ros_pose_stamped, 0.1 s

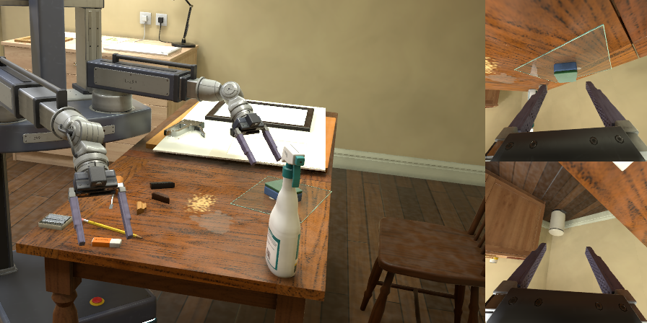R 823 -170 846, 78 -14 -62, 17 99 0, 80. L 584 407 847, 79 0 -61, 0 100 0, 80. Camera 1750 -546 1361, -76 57 -33, 58 81 8
right_pose: {position: {x: 0.8234, y: -0.1703, z: 0.8460}, orientation: {x: 0.077, y: 0.896, z: -0.039, w: 0.436}}
right_gripper: {position: 0.0800}
left_pose: {position: {x: 0.5845, y: 0.4069, z: 0.8466}, orientation: {x: -0.002, y: 0.898, z: -0.002, w: 0.439}}
left_gripper: {position: 0.0800}

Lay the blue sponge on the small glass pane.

finished: true
